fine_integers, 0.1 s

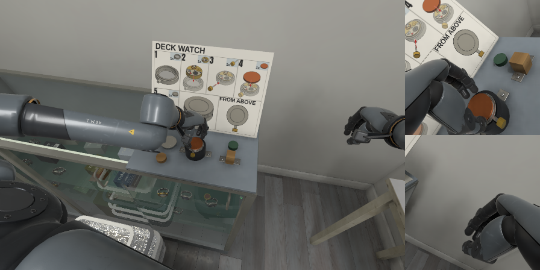R 587 -213 181, 22 1 -98, 97 8 22, 8, tips 17 34 123, 25 59 124, 6 59 125, -14 59 121. L 498 207 75, 0 -1 -100, -95 31 0, 42, tips 17 -17 124, 26 -75 125, 6 -76 125, -13 -40 66. Base. Head 22 50. Camera 122 29 590, 60 24 -77, 37 -93 0
58690,-21327,18114,20155,21892,2316,847,1701,3421,12343,2462,5943,12447,560,5893,12504,-1365,5912,12135,49752,20736,7498,18476,-25402,104,4194,1698,-1716,12368,2610,-7514,12482,560,-7605,12475,-1309,-4000,6633,0,0,0,3837,8714

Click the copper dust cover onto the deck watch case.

58664,-21326,18123,20153,21892,2318,881,1716,3448,12309,2436,5949,12414,560,5888,12507,-1400,5905,12139,49729,20830,7384,18485,-25390,96,2723,1698,-2716,12368,2510,-7014,12482,560,-7106,12475,-1334,-4019,6573,0,0,2,3835,8714
